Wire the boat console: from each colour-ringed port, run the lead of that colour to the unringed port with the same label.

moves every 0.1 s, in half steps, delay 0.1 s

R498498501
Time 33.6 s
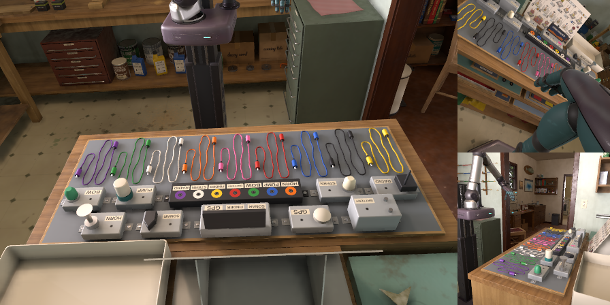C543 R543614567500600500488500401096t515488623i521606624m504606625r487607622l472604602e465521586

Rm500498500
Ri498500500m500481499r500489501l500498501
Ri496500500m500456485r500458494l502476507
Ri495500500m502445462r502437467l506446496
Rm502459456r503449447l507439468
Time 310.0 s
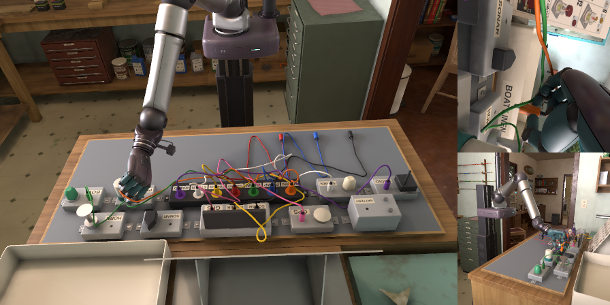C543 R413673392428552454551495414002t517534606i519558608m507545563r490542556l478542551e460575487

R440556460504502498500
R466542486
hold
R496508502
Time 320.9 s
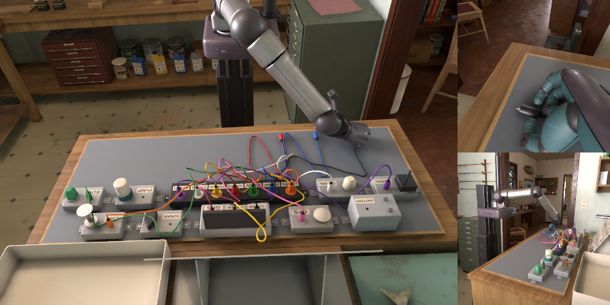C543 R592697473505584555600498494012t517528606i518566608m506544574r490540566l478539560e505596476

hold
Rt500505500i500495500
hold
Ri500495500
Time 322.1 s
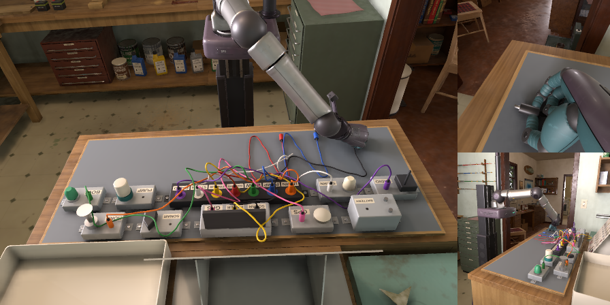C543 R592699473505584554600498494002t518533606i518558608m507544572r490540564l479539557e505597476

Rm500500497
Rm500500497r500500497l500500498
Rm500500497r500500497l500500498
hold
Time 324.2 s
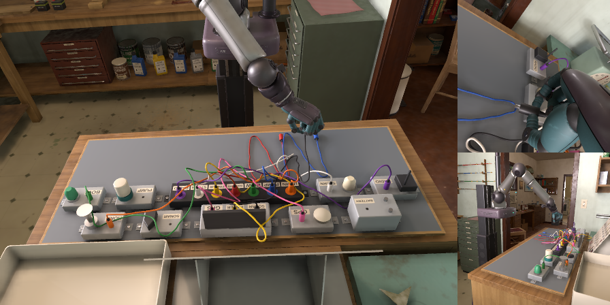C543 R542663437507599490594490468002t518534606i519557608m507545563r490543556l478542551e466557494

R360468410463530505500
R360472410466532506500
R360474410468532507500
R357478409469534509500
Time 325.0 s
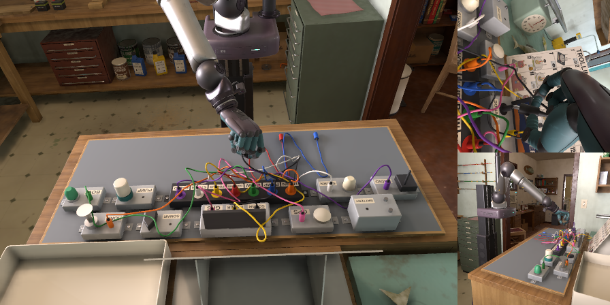C543 R496655407489589457579482442003t518534606i520558608m507546562r490543555l478542551e445560505

R357504413480542519500t501512494i501488493e513514479
R357514415482542525500t502513493i502486491e531514465
R358522417486544528500t503515491i503485490e553516451
R361538422488546533500t503517490i504484489e577522435
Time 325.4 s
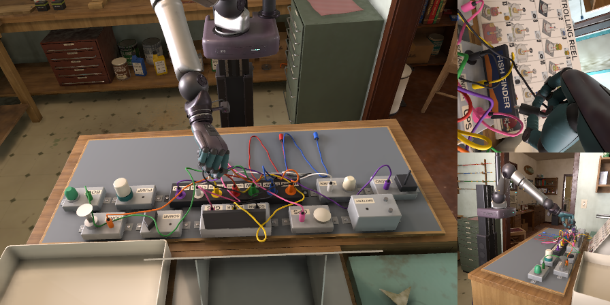C543 R473656392469582452566483427002t517534606i518557608m507545563r490543556l478542551e445562503

R363556428492548538500i504483489e603536419
R379580445496544541500
R400602469498538540500
R430610495499526533500t502518490
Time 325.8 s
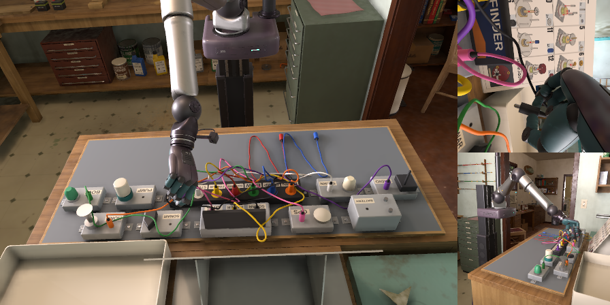C543 R450666381443572461549491413002t518534606i518557607m507545563r490543556l478542551e458567491

R458602514500516522500
R479574518
R491544515t501514493i503486492r499500499
Rt501510495i502490495m500501499l500501499
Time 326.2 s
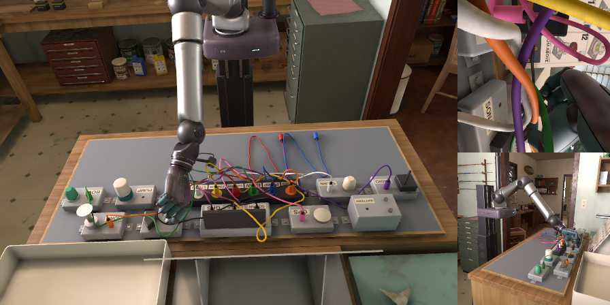C543 R442681382432565467541497409002t518534606i518557607m507545563r490543556l478542551e465579483

Rt501508496i502491496
hold
Rl500499500
hold
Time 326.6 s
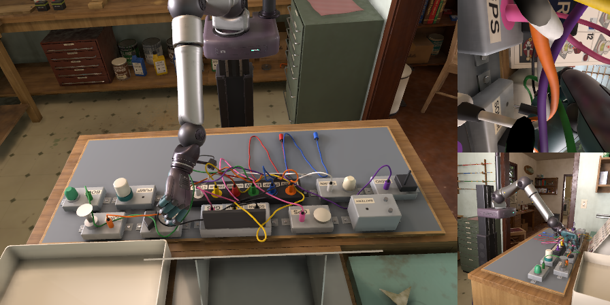C543 R442682383431565467541497409003t518534606i519558608m507546562r489543555l478543550e465580483

R499500503498500501500
R498504501496500500500e484512503
R497510499495500498500
R497512499
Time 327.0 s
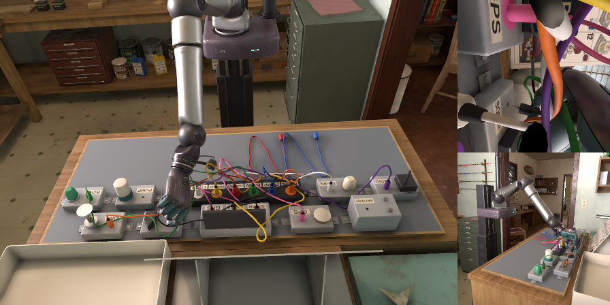C543 R442683383431564466541496409003t518534606i519558608m507546562r489543555l477542550e464581483

R498512501
R500510500497500499500
R499508503
R502506504
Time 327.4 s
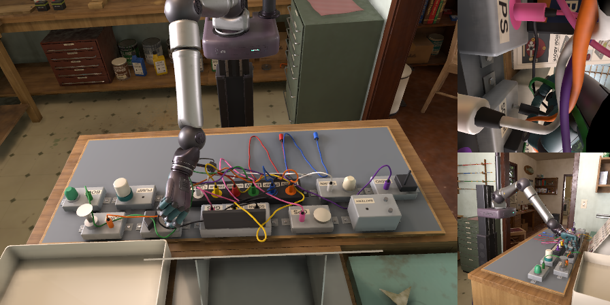C543 R442685382432564465541494409003t518534606i519558608m507546562r489543555l477542550e462583483

R505504507
R508504509
R511504511
R513502510t501511495i501488494m500499501
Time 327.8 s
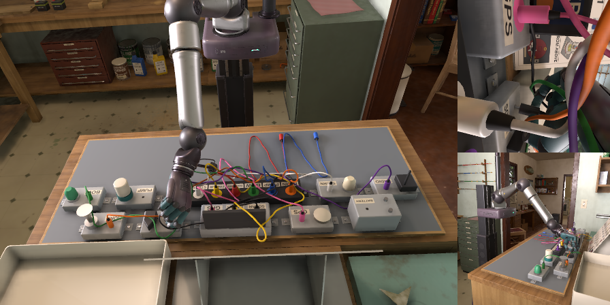C543 R443686383432564465541494409003t517534606i519558608m507546562r489543555l477542550e462584483

R513504510t502512494i502487493
Rt502514492i503485491
Rt503516491i504484490
Rt503518490i504482489
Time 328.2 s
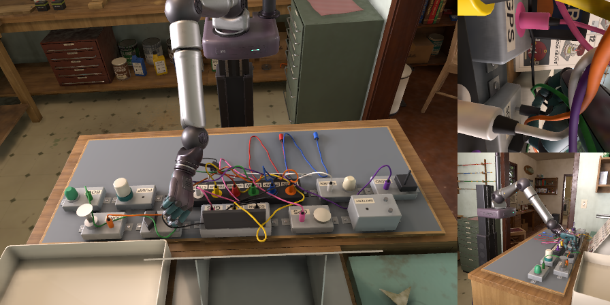C543 R444686384432564465541494409002t516534606i518558608m507545563r489543555l477542550e462583483

Rt503519489i504481488
hold
hold
R502504506t504523486i505478484
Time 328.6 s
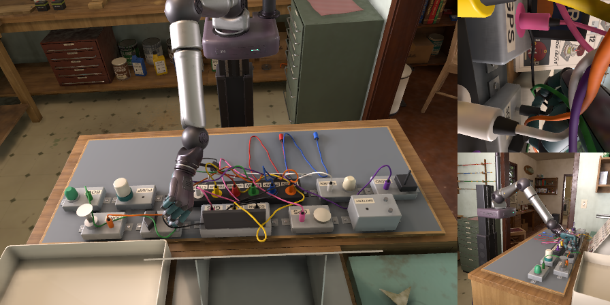C543 R444686384432564465541494409002t516534606i518558608m507545563r489543555l477542550e462583483

R500506504t504524485i505477483
R500508504
R500512504t504524484
R501516506
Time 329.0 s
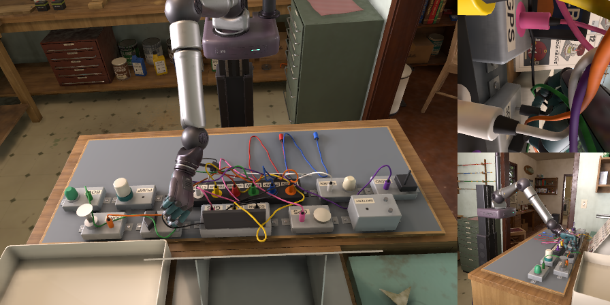C543 R444686384432564465541493409002t516534606i518558608m507545563r489543555l477542550e462583483

R501520508
R501522508
R502526510
R501524508
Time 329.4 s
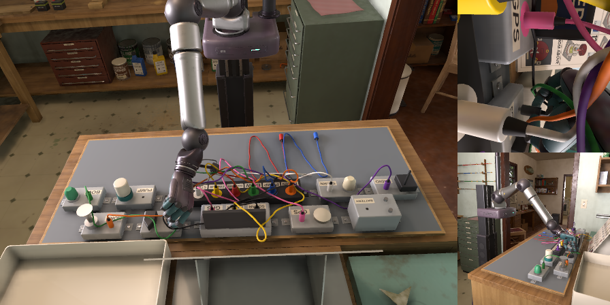C543 R444687384432564464541493409002t514535606i518558609m507545563r489543555l477542550e462584483

R502524510
R503528512
R503532512
hold
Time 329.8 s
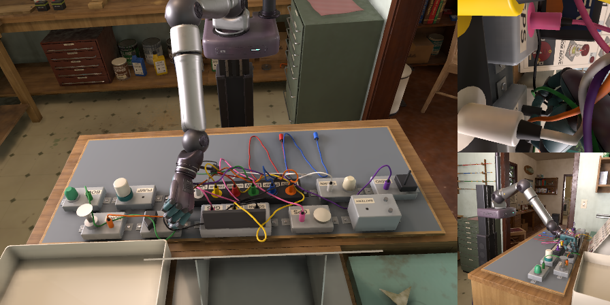C543 R444688384432564464541493409002t514535606i518558609m507545563r489543555l477542550e462586482

R502526510
hold
R500500500500500500500
hold
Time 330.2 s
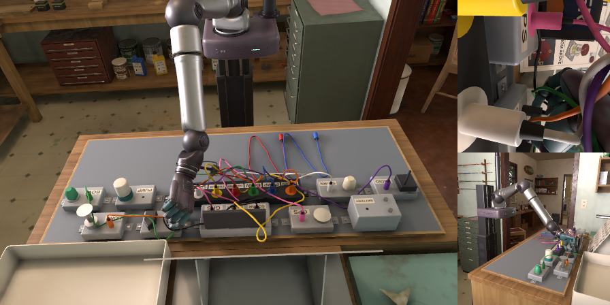C543 R444688384432564464541492409001t514535605i518558609m507545563r489543555l477542550e462586482

hold
R499500503
hold
hold
R505474507503500497500t506523485
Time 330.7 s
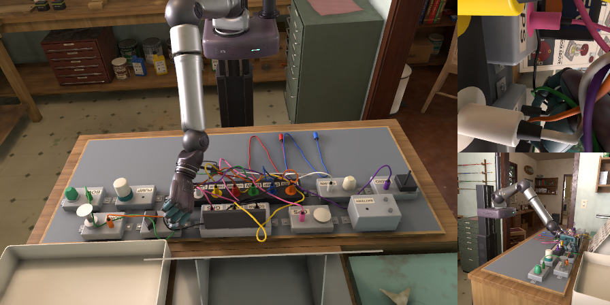C543 R444688384432564464541492409002t514535606i518558609m507545563r489543555l477542550e462586482

R514444512506500489500t505516492i504484489m500500502r500499502l501500501
R535406526513500470500t502499502i500503499m500499507r500499503l501499503
R557376541520500450500t498483503i497520501m500500508r500499506l501499506
R584378564529498440500t497478503i497524502m500499504r500499505l501498505
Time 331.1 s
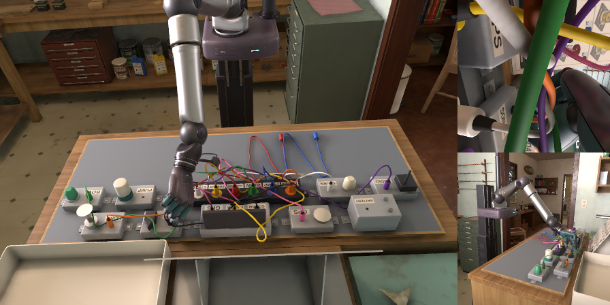C543 R446680385437570467540492409000t517536607i519557607m507544567r490542558l478541552e462579484

R600404577534496438500i497519502m499500506l500499503
R614424584535492448500t500491499r500500502l500500502
R621438590533488460500i500501500r500500502l500500502
R627452598530484474500m500500501
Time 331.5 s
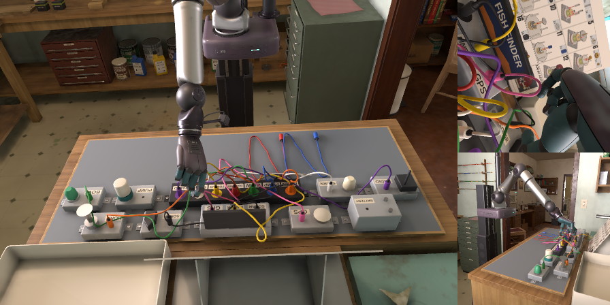C543 R463666397464591479541495409034t515514610i515581610m506544574r490542562l478540557e467558494

R628464602526480485500r500500502l501500502
R631474603526478489500
R631482603525476492500l501500501e584448538
R631488603527472493500r500499501e580458535
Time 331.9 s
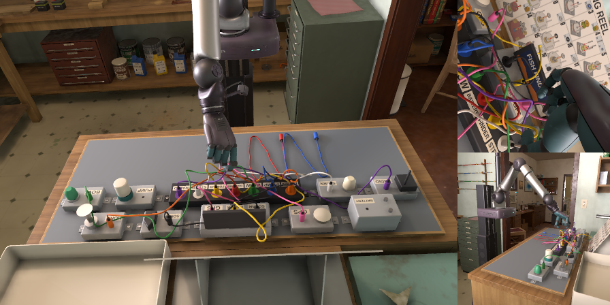C543 R484660413474596489550504414034t515513609i515580610m506544574r490542565l479540559e479545501

R631494603527470493500t501505498i501494497r500499501e572466530
R628500602530468489500t502513497i502488497e558476525
R628506602531468487500
R627512600533464486500t501510499
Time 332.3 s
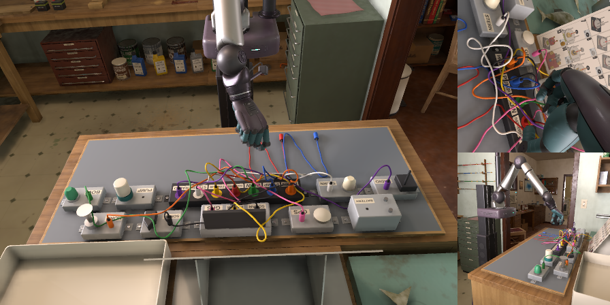C543 R505659429480598500564513424022t517521607i517572608m506544574r490541566l479539559e490539506

R627518600535462485500t500502500i500499500
R627526598536458483500t500499499i501495498m500500499r500500499l500500499
R625532599538456482500t499496500i500497500m501500500r500499500l500499500
R624540597541452478500t500502500
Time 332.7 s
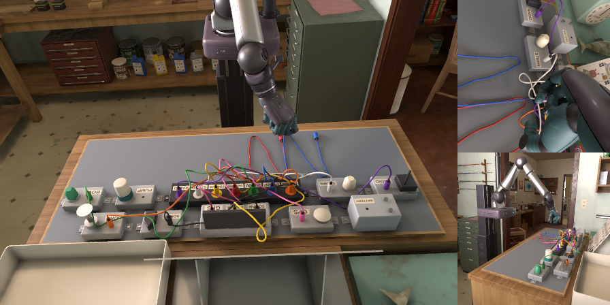C543 R526662445486598515580520443015t517525606i518567607m506544574r490541565l479539559e496539507

R621548596542448476500t501507498i501494498m500500499r500500499l501500500
R618560593545444472500t501503500i500500501m499500500r500500501l501500500e523586421
R610574586546440470500t501505498i501495498m499500499r500500499l500501499e527610410
R595592575546440470500t500498501i499503501m500500501r500500501l500500501e533638403
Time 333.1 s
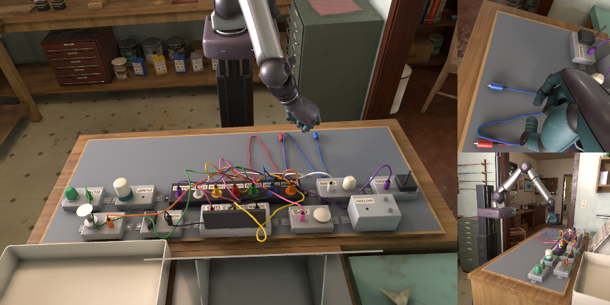C543 R546670460491594534594519473009t518529605i518563607m506543574r490540565l479539559e499547498

R577606563542444471500e533656408
R548602542530460479500e526640428
R526586526
R510554513
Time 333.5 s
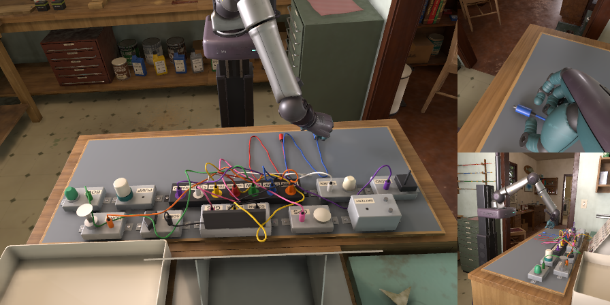C543 R558686470492585551600507504012t518528606i517565607m506543574r490540566l479539560e504569484

R502528506501498497500
hold
R498502501
hold
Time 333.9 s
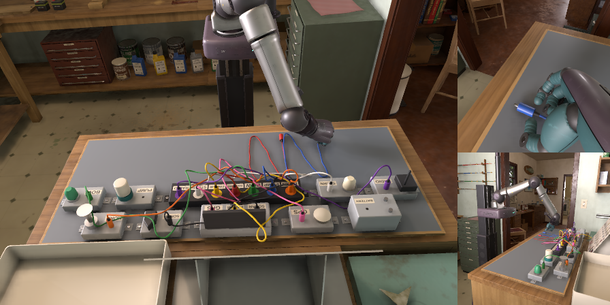C543 R559691471492585553600505506012t518528606i517566607m506543574r490540566l479539560e505576481

hold
R504504509499510494500
R509512516500518489500
R510524518501520487500
R509530516502516488500
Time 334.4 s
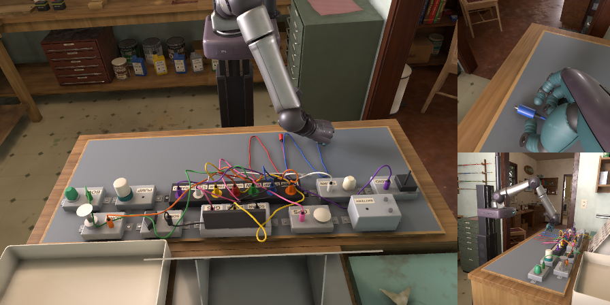C543 R561693472498585553600502501012t518528606i517566607m506543574r490540566l479539560e503577480

R504532509
R503530507
R499520503
hold
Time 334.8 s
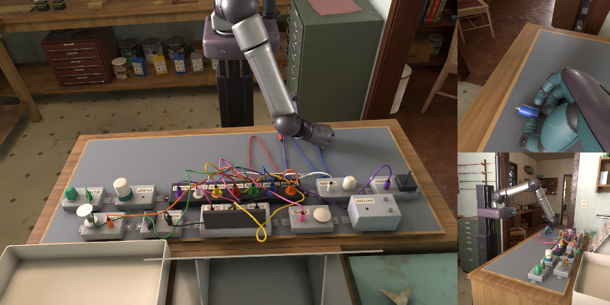C543 R562698474504585553600498496012t518528606i517566607m506543574r490540566l479539560e499581478

hold
Rt500505501i501496501
hold
Rt500504500i501495500
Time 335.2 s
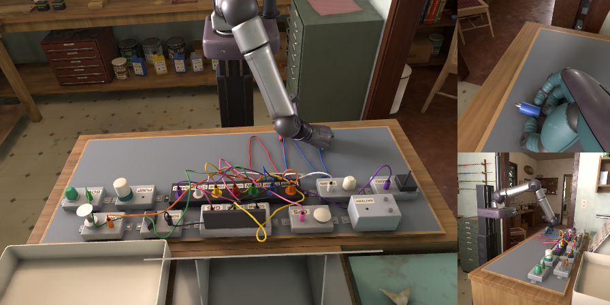C543 R562699474504585553600498495009t518530607i518564608m506543574r490540566l479539560e499582478

Rt500502500i500495500
Rt500502500i500495500
Rt500499500i500499500
Rt500504497i501494497m500500499r500500499l500500499
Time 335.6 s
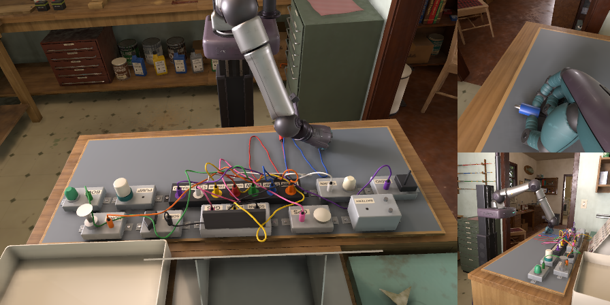C543 R562698474504585553600498495004t518532607i518559609m506543574r490540566l479539560e499582478

Rt501510495i502489494m500500497r500500497l501500497
Rt502514493i503486492
Rm500500497r500500497l501501497
Rm500500497r500500497l501500497
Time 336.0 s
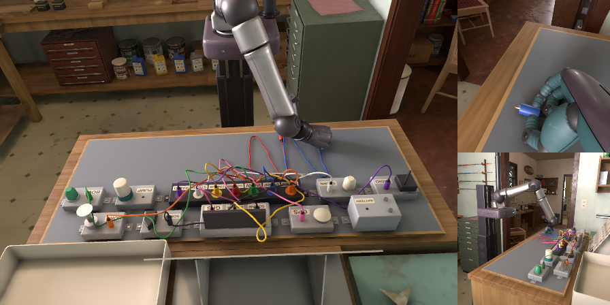C543 R562699474504585553600498495002t518533606i518557607m506543571r490540563l479539557e499582478

Rt501513494m500500497l501500498
Rm500500497r500500497l500500498
hold
Rm500500497r500501497l500500498
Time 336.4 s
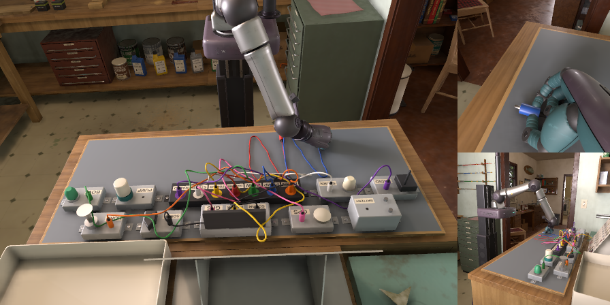C543 R562699474504585553600498495002t518534606i518557607m506544568r490540560l479539554e499582478

hold
Rm500500497r500501498l500501498
R496484500500502500500
R490456498
R469426489495512509500m500501499r500501499l500501499
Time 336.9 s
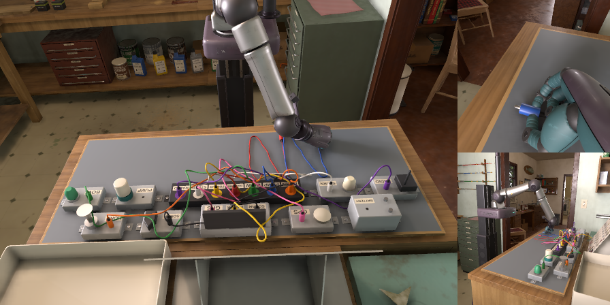C543 R562698473504585553600498495002t518534606i519557608m507544564r490541557l478540552e499582478

R438402476485528521500e481372552
R404396463476544536500
R379402451469554546500m500501499r499501499l500501499
R364416445467556551500
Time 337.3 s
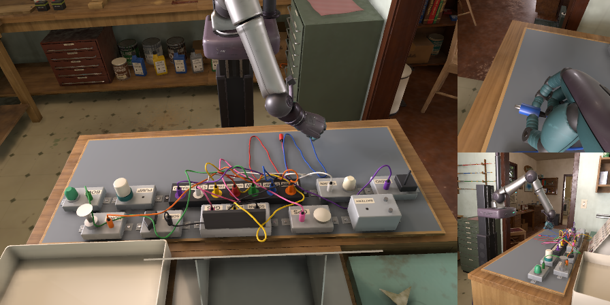C543 R552684469501589546597509479002t518534606i519557608m506545563r490542557l478541551e496565485

R357428439467552551500
R352438437467546551500
R351446435468540548500
R349452436468536548500e544450562
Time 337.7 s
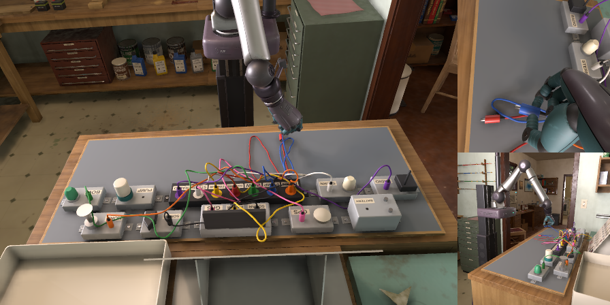C543 R529673459487594531582528450003t518534606i519557608m506545562r489542556l478542551e497545500

R348458434468530548500
R348462434468524548500
R347466432469520546500
R346470433469514544500
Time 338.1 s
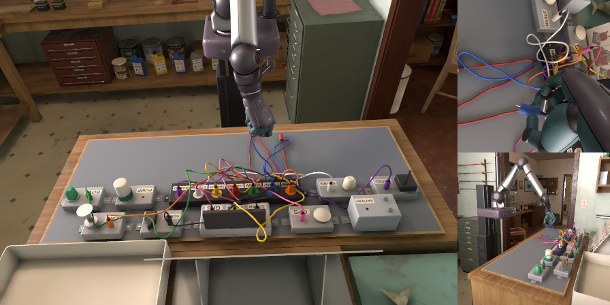C543 R504666448467592519563537432003t518534606i519557608m506545562r489542556l478542551e503538508

R345474431468510542500
R343480432467506540500
R343484432465502536500
R343490432463498535500
